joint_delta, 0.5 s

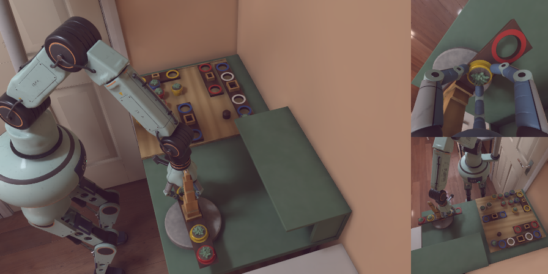R joints 27 33 102 5 39 -56, 439 -226 89, 0 0 -100, 90 44 0, 45, tips 0 -31 146, 27 15 146, -26 15 146. Torso joints 292. Base. Camera 473 -900 1130, 4 65 -76, 99 -11 -4

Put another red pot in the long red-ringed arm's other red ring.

R500490500499509501509t500496500i503502500m496502500
